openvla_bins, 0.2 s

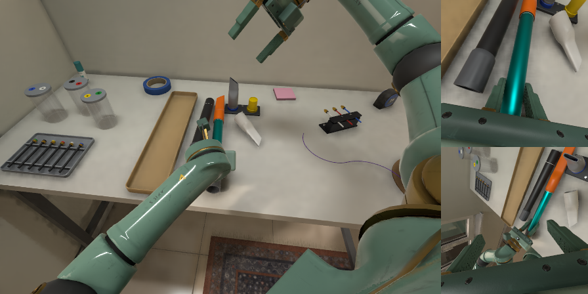R 68 -236 495, -65 63 43, 63 12 77, 110. L -14 34 611, 5 2 100, 100 1 -5, 31. Camera 488, 0 -68 -73

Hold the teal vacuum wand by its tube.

128 128 128 128 128 128 255 128 128 128 128 128 128 0
